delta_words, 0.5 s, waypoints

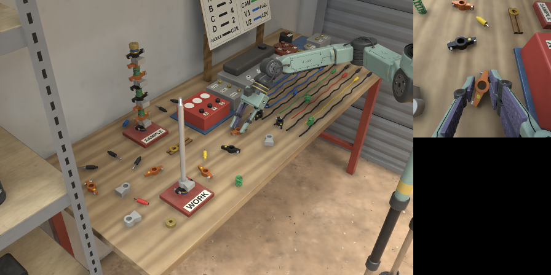R 125 924 1278, -47 77 -44, -74 -7 67, 27. Base. Camera 1674, 0 61 79, 100 0 0

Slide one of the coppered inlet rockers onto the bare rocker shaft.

R left 50 up 140 near 72 tipaway 2 cw 1 tipright 1 close 4
